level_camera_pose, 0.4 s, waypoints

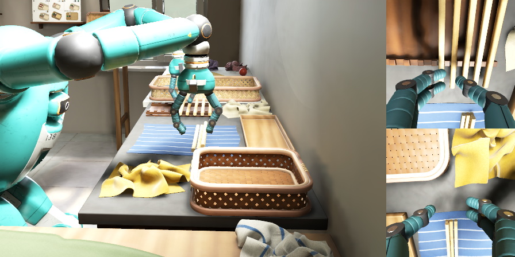R 7 296 1047, 0 100 0, -100 0 5, 49, tips 0 -34 146, 12 33 147, -12 33 147. L -27 327 1514, 10 100 -1, 99 -10 -5, 15, tips 0 16 146, 12 -16 147, -12 -16 147. Base. Camera 391, 0 27 96, 100 0 0
R502574512500600500400500505049t500500500i500500500m500500500 L493582628510600499599490495015t500500500i500500500m500500500 B500500500

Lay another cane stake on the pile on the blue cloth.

R502574512500600500400500505050 L490586648509600500599491495015i500499500m500501500
